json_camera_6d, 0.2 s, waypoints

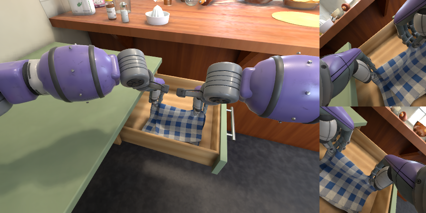R 130 19 507, -1 72 70, 16 -69 71, 0, tips 17 44 121, 21 58 125, 4 56 125, -13 52 122. L -12 -13 538, -1 71 70, -37 65 -67, 0, tips 15 -43 122, 22 -58 125, 4 -57 125, -13 -52 122. Base. Head 6 46. Camera 1149, 0 -70 -72
{"right": {"position": [0.130, 0.019, 0.507], "rotation": [-0.987, -0.119, 0.111, 0.163, -0.688, 0.707], "gripper": 0.000, "thumb": [0.017, 0.044, 0.121], "index": [0.021, 0.058, 0.125], "middle": [0.004, 0.056, 0.125], "ring": [-0.013, 0.052, 0.122]}, "left": {"position": [-0.012, -0.013, 0.538], "rotation": [0.930, 0.263, -0.257, -0.367, 0.650, -0.665], "gripper": 0.000, "thumb": [0.015, -0.043, 0.122], "index": [0.022, -0.058, 0.125], "middle": [0.004, -0.057, 0.125], "ring": [-0.013, -0.052, 0.122]}, "base": [0.000, 0.000, 0.000], "head": [0.100, 0.800]}

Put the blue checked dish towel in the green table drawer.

{"right": {"position": [0.131, 0.016, 0.525], "rotation": [-0.985, -0.127, 0.115, 0.171, -0.704, 0.689], "gripper": 0.000, "thumb": [0.018, 0.059, 0.115], "index": [0.020, 0.043, 0.119], "middle": [0.004, 0.051, 0.122], "ring": [-0.013, 0.052, 0.122]}, "left": {"position": [-0.010, -0.016, 0.555], "rotation": [0.927, 0.269, -0.260, -0.374, 0.669, -0.643], "gripper": 0.000, "thumb": [0.018, -0.061, 0.114], "index": [0.020, -0.043, 0.119], "middle": [0.005, -0.051, 0.122], "ring": [-0.013, -0.052, 0.122]}, "base": [0.000, 0.000, 0.000], "head": [0.097, 0.800]}
